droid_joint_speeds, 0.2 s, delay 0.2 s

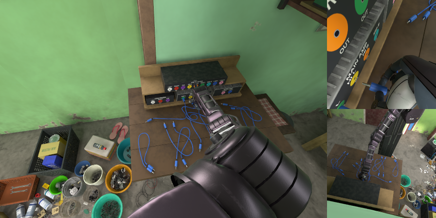R joints 12 37 11 51 22 -58 111, 415 -546 35, 58 16 -80, -49 -71 -50, 2, tips 14 28 90, 17 47 92, 5 38 52, -8 36 47, -18 35 43. Torso joints 893. Base. Head -41 54. Camera 106 -51 744, 45 -38 -81, -65 -76 0

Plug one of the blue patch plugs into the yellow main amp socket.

[0.01, -0.02, 0.01, -0.06, -0.02, 0.16, 0.00, 0.99, 0.000, 0.000, 0.000, 0.000, 0.000, 0.000, 0.000, 0.000, 0.000, 0.000, 0.000, 0.000, 0.000, 0.000, 0.000, 0.000, 0.000, 0.000, 0.00, 0.00, 0.00]
